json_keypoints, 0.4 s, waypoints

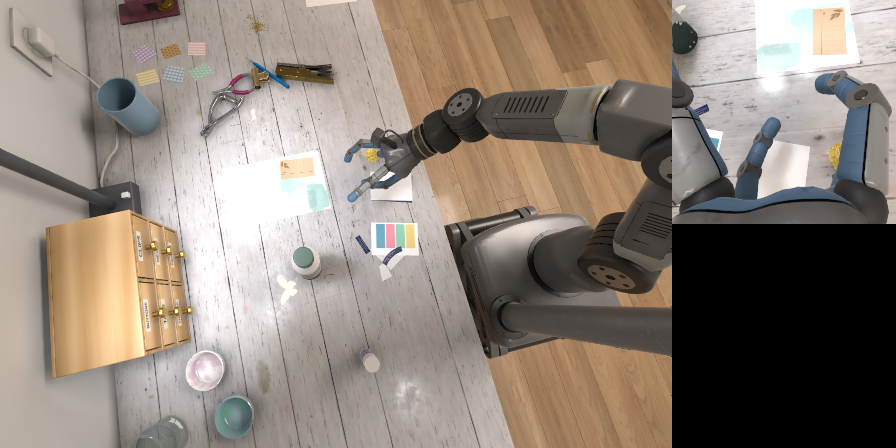R 286 384 815, -1 71 -70, 61 -55 -57, 126, tips 0 -102 102, 44 0 123, 0 96 109, -14 0 123. Camera 61 505 1447, 21 -7 -97, -23 -97 2
{"arm": {"points": [288.2, 298.0, 898.6, 242.0, 423.8, 856.6, 330.9, 343.7, 772.8], "thumb": [0.0, -102.4, 102.0], "index": [44.2, 0.0, 123.1], "middle": [0.0, 95.9, 108.8], "ring": [-13.8, 0.0, 123.4]}}

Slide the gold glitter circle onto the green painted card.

{"arm": {"points": [285.0, 276.2, 896.7, 235.7, 398.8, 849.1, 329.6, 319.1, 770.6], "thumb": [0.0, -102.0, 102.0], "index": [44.3, 0.0, 123.0], "middle": [0.0, 100.0, 104.6], "ring": [-13.5, 0.0, 123.4]}}
